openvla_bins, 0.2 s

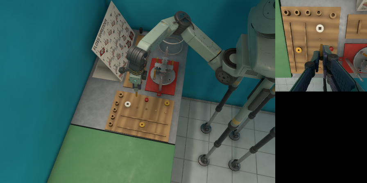R -5 -20 1203, -1 54 84, 21 -82 53, 7. Base. Camera 2009, 0 -54 -84

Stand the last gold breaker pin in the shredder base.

156 102 131 128 128 128 0 128 128 128
